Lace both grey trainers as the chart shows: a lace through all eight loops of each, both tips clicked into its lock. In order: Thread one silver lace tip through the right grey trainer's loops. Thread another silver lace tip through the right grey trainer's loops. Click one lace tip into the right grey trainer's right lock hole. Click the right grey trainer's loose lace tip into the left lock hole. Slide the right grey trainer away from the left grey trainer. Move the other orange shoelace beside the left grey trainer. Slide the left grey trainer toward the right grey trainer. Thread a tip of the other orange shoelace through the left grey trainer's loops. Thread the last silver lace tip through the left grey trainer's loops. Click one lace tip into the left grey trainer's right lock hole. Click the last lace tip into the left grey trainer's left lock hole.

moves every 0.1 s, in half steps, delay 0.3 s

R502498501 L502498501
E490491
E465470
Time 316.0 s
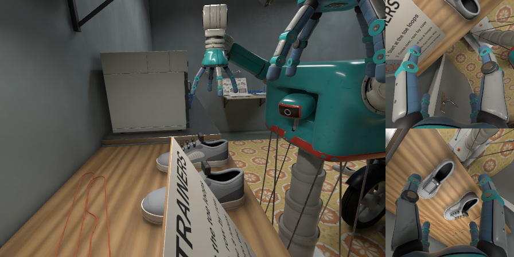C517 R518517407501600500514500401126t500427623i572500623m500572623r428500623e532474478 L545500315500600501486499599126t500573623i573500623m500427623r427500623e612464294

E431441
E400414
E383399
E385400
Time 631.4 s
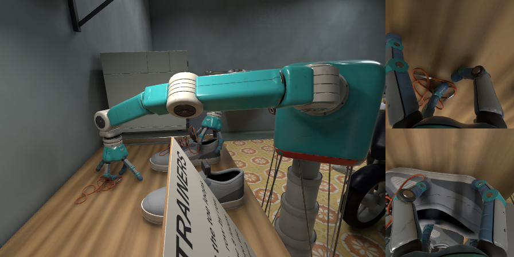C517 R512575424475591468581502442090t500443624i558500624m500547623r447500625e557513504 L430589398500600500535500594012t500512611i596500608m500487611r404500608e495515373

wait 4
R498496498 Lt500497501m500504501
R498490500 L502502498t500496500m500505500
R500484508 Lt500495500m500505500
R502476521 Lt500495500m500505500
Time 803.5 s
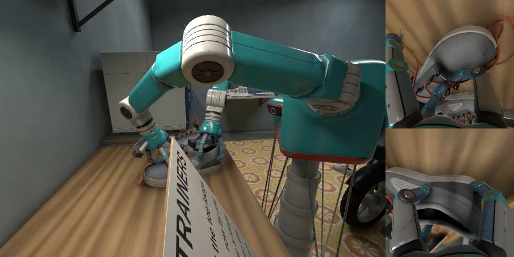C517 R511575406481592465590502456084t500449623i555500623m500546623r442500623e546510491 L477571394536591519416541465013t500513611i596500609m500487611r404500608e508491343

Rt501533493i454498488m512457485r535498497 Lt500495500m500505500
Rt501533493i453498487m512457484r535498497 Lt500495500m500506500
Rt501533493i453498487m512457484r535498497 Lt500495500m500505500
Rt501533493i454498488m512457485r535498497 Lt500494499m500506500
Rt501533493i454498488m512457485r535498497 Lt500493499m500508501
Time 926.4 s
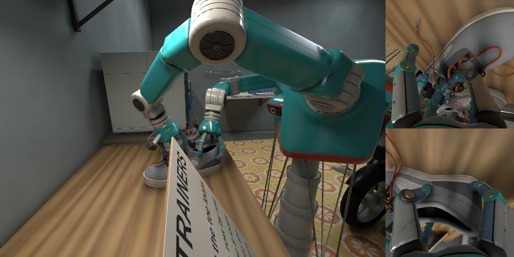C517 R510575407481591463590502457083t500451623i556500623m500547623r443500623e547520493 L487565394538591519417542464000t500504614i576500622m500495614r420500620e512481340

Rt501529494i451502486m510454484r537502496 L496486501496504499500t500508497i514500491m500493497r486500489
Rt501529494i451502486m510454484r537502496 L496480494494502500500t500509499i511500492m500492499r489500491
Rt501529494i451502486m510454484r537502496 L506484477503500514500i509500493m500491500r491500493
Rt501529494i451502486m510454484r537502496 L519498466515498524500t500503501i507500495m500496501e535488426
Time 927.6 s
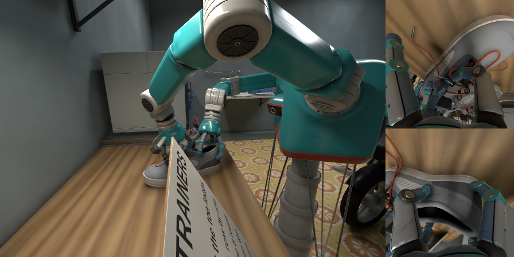C517 R510575407480591463590502457083t500450623i555500623m500547623r444500623e547520494 L489566390524593527411532469013t500513611i596500608m500486611r405500610e517481328

Rt501529494i453502487m510454484r536502496
Rt501529494i452502487m510454484r536502496 Lt500501501
Rt501529494i453502487m510454484r536502496 L503498503
Rt501529494i453502488m510454484r536502496 Lt500496500m500505500
Rt501529494i453502488m510454484r536502496 Lt500495500
Rt501529494i452502487m510454484r536502496 Lt500495500m500505500
Rt501529494i452502487m510454484r536502496 L501498503t500495500m500505500
Rt501529494i453502487m510454484r536502496 Lt500495500m500501500
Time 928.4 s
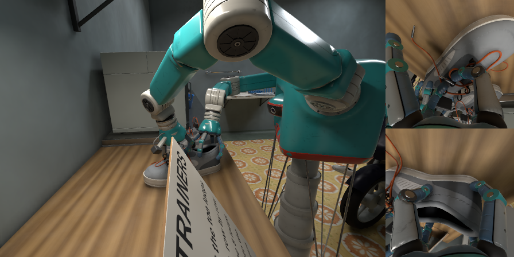C517 R510575407480591463590502457083t500450623i555500623m500547623r444500623e547520494 L489566391524593527411532469010t500512611i596500608m500488611r405500610e517481328

Rt501529494i453502487m510454484r536502496 Lt500494499
Rt501529494i453502487m510454484r536502496 L503498503500500500500t500496497m500505496
Rt501529494i452502487m510454484r536502496 Lt500490491i497500503m500516488r501500500
Rt501529494i452502487m510454484r536502496 Lt500486487i495500504m500522481r503500502
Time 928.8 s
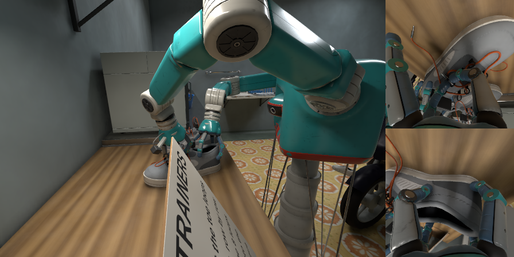C517 R510575407480591463590502457083t500450623i555500623m500547623r444500623e547520494 L489566391524593527411532469003t500508612i596500608m500491612r405500610e517481328

Rt501529494i452502487m510454484r536502496 Lt500487488i495500504m500519484r504500503
Rt501529494i453502487m510454484r536502496 Li495500504r503500502
Rt501529494i453502488m510454484r536502496 Lt500487488i495500504m500519482
Rt501529494i453502487m510454484r536502496 Lt500486488i495500504m500520482r499500500
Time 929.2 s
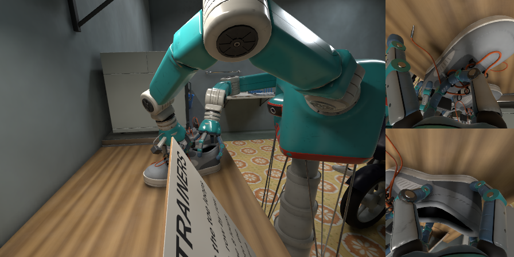C517 R510575407480591463590502457083t500450623i555500623m500547623r444500623e547520494 L489566391524593527411532468000t500506611i593500611m500494611r410500614e517481328

Rt501529494i452502487m510454484r536502496 Lt500486487i494500504m500521481
Rt501529494i452502487m510454484r536502496 Li494500504m500521480r499500499
Rt501529494i453502487m510454484r536502496 Lt500485486i495500503m500522479
Rt501529495i453502488m510454485r536502496 L506498496i496500502m500522478r503500502
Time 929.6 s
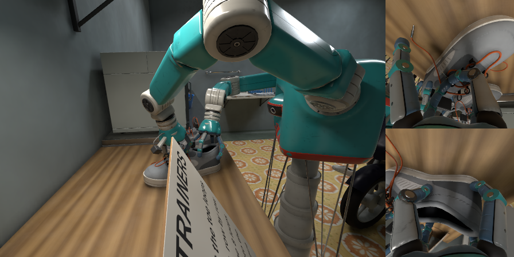C517 R510575407480591463590502457083t500450623i555500623m500547623r444500623e547520494 L489566391524593527411532468000t500506611i588500615m500494611r414500617e517481328

Rt501529494i453502487m510454484r536502496 L509500488t500484485i497500502m500523477r504500502
Rt501529494i455502489m510454484r537502496 L510498484i496500502m500523476r504500502
Rt501529495i453502488m510454484r536502496 L508492484t500485486i496500502m500522479r504500502
Rt501529494i453502488m510454484r536502496 L509484482499500497500t500488490m500517485r506500503
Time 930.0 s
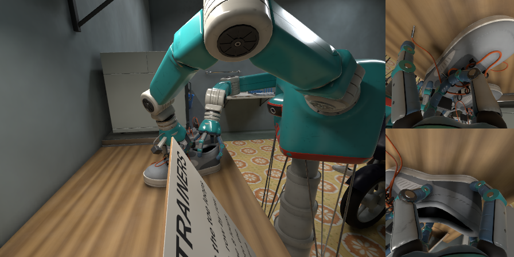C517 R510575407480591463590502457083t500450623i555500623m500547623r444500623e547520494 L489566390524593527411532468000t500506611i581500619m500494611r415500617e517481328

Rt501529494i453502487m510454484r536502496 L510478478497500497500t500491493i496500502m500513490r506500503
Rt501529494i453502487m510454484r536502496 L510478478497500497500
Rt501529494i453502488m510454484r536502496 L509484482497500497500r503500501
Rt501529495i453502488m510454484r536502496 L504490489i499500500
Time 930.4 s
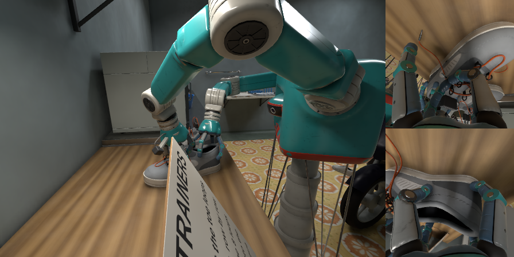C517 R510575407480591463590502457083t500450623i555500623m500547623r444500623e547520494 L491564386525593527411533468000t500506611i577500621m500494611r422500621e520480324

Rt501529494i453502488m510454484r536502496
Rt501529494i453502488m510454484r536502496
Rt501529494i453502488m510454484r536502496
Rt501529494i453502488m510454484r536502496
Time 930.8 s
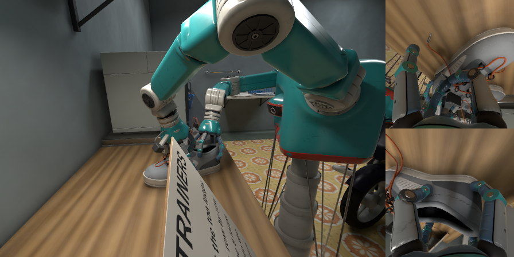C517 R510575407480591464590502457083t500450623i555500623m500547623r444500623e547520494 L492562383526593525412534468000t500506611i575500622m500494611r425500622e521479322

Rt501529494i453502488m510454484r536502496 L500492494496504501500
Rt501529494i453502488m510454484r536502496 L502484484486510503500
Rt501529494i454502488m510454484r536502496 L500470466471520509500e504486506
Rt501529494i454502488m510454484r536502496 L499456451457530512500
Rt501529494i454502488m510454484r536502496 L491442442451538518500t500490492m500514488
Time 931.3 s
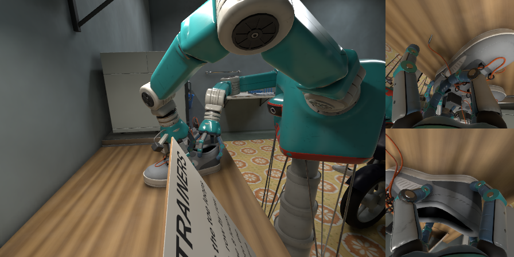C517 R510575407480591464590502457083t500450623i555500623m500547623r444500623e547520494 L492561382526594520410531469000t500506611i575500622m500494611r425500622e522478323

Rt501529494i453502488m510454484r536502496 L484428443451546525500t500489490m500517485e516464510
Rt501529494i452502487m510454484r536502496 L475420446452550532500t500487489m500519483e520470499
Rt501529494i452502487m510454484r536502496 L465414449457552536500t500486487m500521480
Rt501529495i453502488m510454484r536502496 L462408452460552534500t500484485m500523477
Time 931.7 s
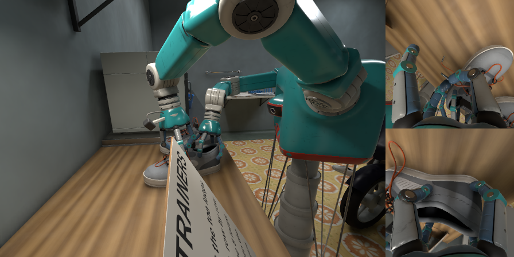C517 R510575407480591464590502457083t500450623i555500623m500547623r444500623e547520494 L491552371516598487402514484000t500506611i575500622m500494611r425500622e523473325

Rt501529494i454502488m510454484r536502496 L461406454465548532500t500485486m500522478
Rt501529494i453502487m510454484r536502496 L461408456472540524500t500487488m500520482
Rt501529494i452502487m510454484r536502496 L460406458479532518500t500488489i499500500m500518484r501500501
Rt501529494i454502488m510454484r536502496 L459404460484526514500t500490491m500516487e532488477
